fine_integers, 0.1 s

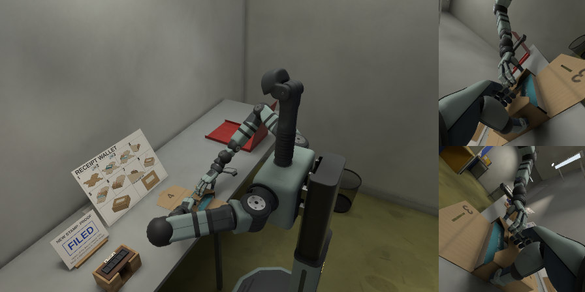R 430 -41 49, 10 38 -92, 17 90 39, 72, tips 13 -3 105, 18 81 106, 3 81 105, -11 81 102. L 429 78 44, 15 -44 -89, -28 84 -46, 44, tips 13 -11 104, 18 -67 105, 3 -67 105, -10 -68 102. Base. Camera -199 867 1061, 43 -71 -56, -87 -50 -3
43008,-4148,4860,2895,30036,6082,7155,1286,-312,10468,1782,8099,10581,334,8107,10492,-1064,8131,10193,42872,7770,4421,-4833,29403,-7236,4357,1258,-1126,10447,1785,-6749,10503,291,-6737,10497,-1014,-6785,10222,0,0,0

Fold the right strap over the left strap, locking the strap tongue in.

43003,-4129,4500,2908,30041,6079,6854,1370,-59,10534,1683,8099,10581,334,8007,10592,-1064,8031,10193,42879,7739,4414,-4836,29406,-7236,4344,1293,-1075,10448,1790,-6766,10505,286,-6752,10498,-1018,-6801,10225,0,14,2
